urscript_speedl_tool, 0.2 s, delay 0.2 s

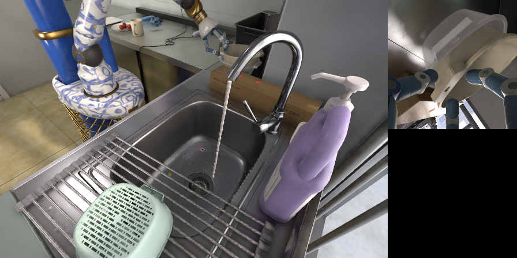R 141 322 864, 66 70 -28, 71 -70 -8, 41, tips 0 -29 146, 24 14 146, -25 15 146. Base. Camera 1234, 1 70 71, 100 -2 0

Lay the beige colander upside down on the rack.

speedl(in_tool([0.001, 0.001, -0.002, -0.69, 0.18, 0.13]), a=5)
rq_move(179)
set_thumb([0.000, 0.000, 0.000])
set_index([0.000, 0.000, 0.000])
set_middle([0.000, 0.000, 0.000])
set_base([0.000, 0.000, 0.00])
